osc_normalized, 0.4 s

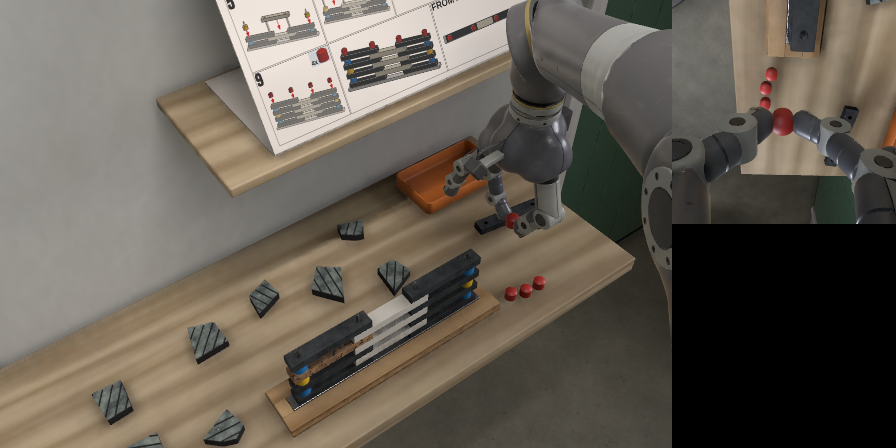R 677 -63 176, 2 1 -100, 92 40 2, 12, tips 0 -20 175, 30 94 177, 0 16 178, -30 94 176. Base. Camera 64 249 847, 69 -7 -72, -17 -98 -6

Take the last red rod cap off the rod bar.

[0.047, -0.425, -0.325, 0.000, 0.000, 0.000, 0.99, 0.000, -0.015, 0.008, 0.000, 0.000, 0.000, 0.000, 0.026, 0.013, 0.000, 0.000, 0.000, 0.000, 0.000, 0.000]
